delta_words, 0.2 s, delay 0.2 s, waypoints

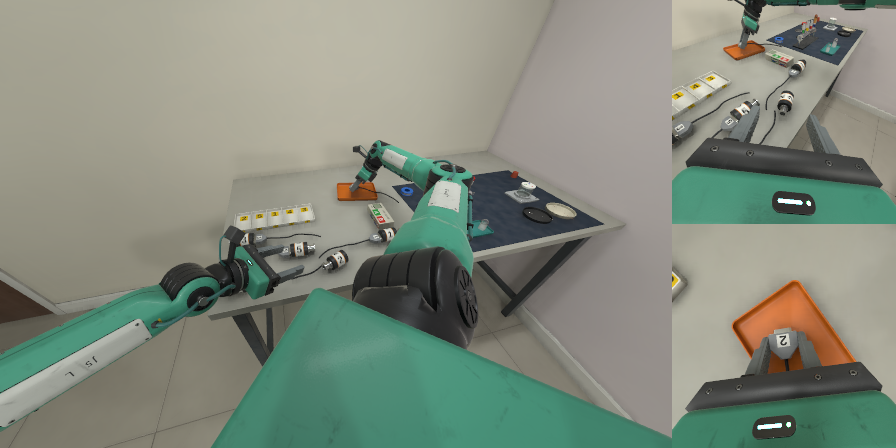R 85 533 887, -45 87 20, 39 -1 92, 39. L -114 414 354, 62 42 67, 69 11 -71, 70. Camera 1373, 0 65 76, 100 0 0

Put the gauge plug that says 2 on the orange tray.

R down 6 away 1 tipaway 0 close 39 L up 1 cw 1
